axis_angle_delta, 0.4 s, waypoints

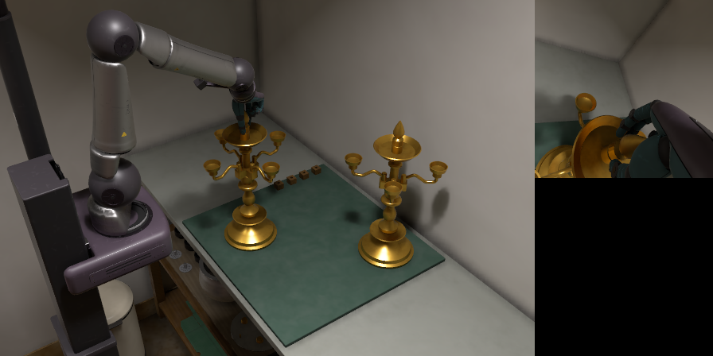R 464 117 400, 0 -1 -100, 63 78 -1, 30, tips 14 24 124, 23 69 125, 7 69 125, -10 41 66, -22 39 59. Base. Camera -223 -1135 1258, 42 69 -59, 84 -53 -3

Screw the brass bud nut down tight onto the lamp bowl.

position: -0.2 -0.1 0.0; rotation: 0.00 0.00 1.00 58.8; gripper: 2.9; thumb: 0.0 0.0 0.0; index: 0.0 0.0 0.0; ring: 0.0 0.0 0.0; little: 0.1 0.0 -0.1
base: 0.0 0.0 0.0
